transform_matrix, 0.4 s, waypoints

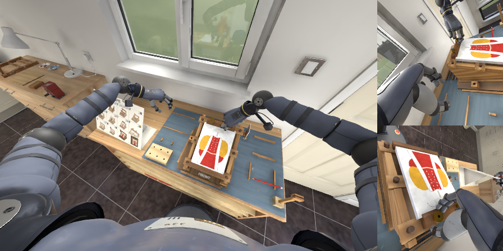R 561 -173 1024, 41 -12 -90, -35 89 -28, 39, tips 15 20 125, 23 74 126, 6 74 126, -9 40 66, -21 39 59. L 589 186 1086, 9 -25 -96, -32 91 -26, 40, tips 15 -19 125, 24 -74 126, 6 -75 125, -10 -40 66, -21 -39 59. Base. Head 6 52. Camera 125 8 1558, 61 6 -79, 11 -99 0
right matrix: -0.842 -0.353 0.409 0.561 -0.433 0.894 -0.120 -0.173 -0.323 -0.278 -0.905 1.024; gripper: 0.039; thumb: 0.015 0.020 0.125; index: 0.023 0.074 0.126; middle: 0.006 0.074 0.126; ring: -0.009 0.040 0.066; little: -0.021 0.039 0.059
left matrix: -0.944 -0.316 0.093 0.589 -0.329 0.911 -0.246 0.186 -0.007 -0.263 -0.965 1.086; gripper: 0.040; thumb: 0.015 -0.019 0.125; index: 0.024 -0.074 0.126; middle: 0.006 -0.075 0.125; ring: -0.010 -0.040 0.066; little: -0.021 -0.039 0.059
base: 0.000 0.000 0.000
head: 0.105 0.909

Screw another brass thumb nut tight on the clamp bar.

right matrix: -0.300 -0.865 0.402 0.560 -0.954 0.274 -0.123 -0.173 -0.003 -0.420 -0.907 1.025
left matrix: -0.944 -0.316 0.093 0.589 -0.329 0.911 -0.247 0.186 -0.007 -0.264 -0.965 1.087; thumb: 0.016 -0.019 0.124
